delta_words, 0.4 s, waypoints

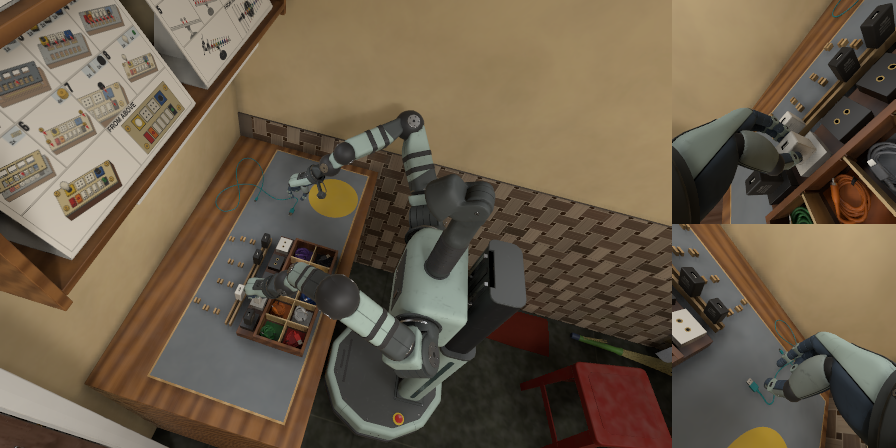R -27 1062 871, -1 100 0, -98 -1 22, 12, tips 13 22 104, 13 57 106, 5 36 62, -8 33 56. L -125 1131 527, -1 100 2, 96 2 -29, 16, tips 13 -26 104, 20 -54 105, 6 -55 105, -8 -36 47. Base. Camera 1224, 8 81 58, 99 -10 0

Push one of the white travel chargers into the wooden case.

R right 0 open 68t500468499i505532499m499546543r500500500 L up 1 tipaway 0 close 15t504469485i498516494m498514493r500500500 B500500500
